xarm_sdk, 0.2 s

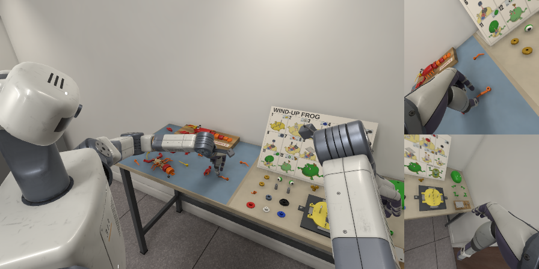R 633 -129 289, 0 0 -100, 100 0 0, 96, tips 15 -12 123, 21 106 124, 4 106 125, -13 107 122, -28 104 102. L 526 405 41, 0 0 -100, -72 -70 0, 9, tips 15 -30 125, 15 -65 126, 6 -44 74, -10 -40 66, -22 -39 60. Base. Camera 228 -386 685, 24 85 -48, 96 -29 -3
right.set_servo_cartesian([632.7, -128.7, 288.9, 180.0, 0.0, 90.0])
right.set_gripper_position(850)
right.move_thumb(14.9, -12.0, 123.1)
right.move_index(21.1, 105.6, 124.2)
right.move_middle(3.9, 106.3, 125.3)
right.move_ring(-12.5, 106.7, 121.6)
right.move_little(-28.1, 104.4, 102.2)
left.set_servo_cartesian([525.6, 404.6, 40.9, 180.0, -0.1, -45.8])
left.set_gripper_position(83)
left.move_thumb(15.0, -29.8, 124.6)
left.move_index(15.3, -64.5, 125.8)
left.move_middle(5.9, -43.8, 74.3)
left.move_ring(-10.1, -39.7, 65.9)
left.move_little(-21.5, -39.2, 59.7)
base.move(0.0, 0.0, 0.0)

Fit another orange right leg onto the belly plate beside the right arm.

right.set_servo_cartesian([633.0, -128.6, 288.7, 180.0, 0.0, 90.0])
left.set_servo_cartesian([532.5, 397.1, 26.3, 179.9, -0.2, -45.8])
left.set_gripper_position(87)
left.move_thumb(15.1, -29.6, 124.6)
left.move_index(15.1, -64.9, 125.9)
left.move_middle(5.8, -43.6, 74.2)
left.move_ring(-10.1, -39.5, 65.3)
left.move_little(-20.7, -39.2, 59.9)
base.move(-0.1, 0.0, 0.0)
